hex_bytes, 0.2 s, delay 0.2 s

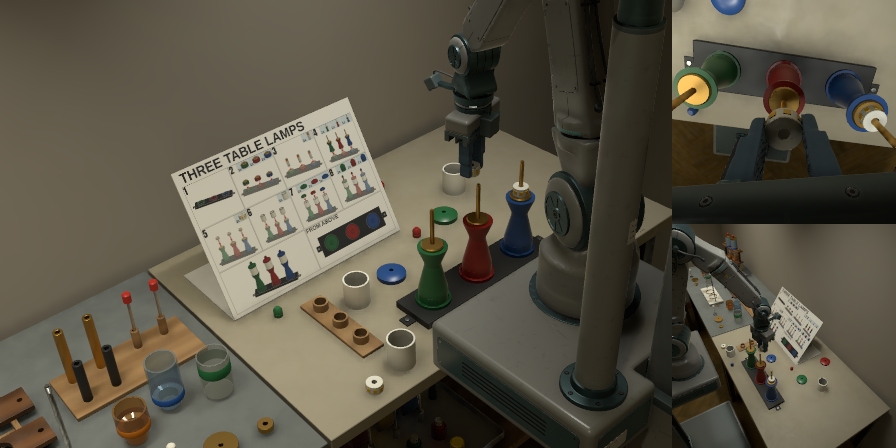R 181 865 1389, -1 100 0, 62 0 79, 28. Base. Camera 1899, -4 57 82, 100 7 0

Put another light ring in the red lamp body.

800800800800800800D17800800800
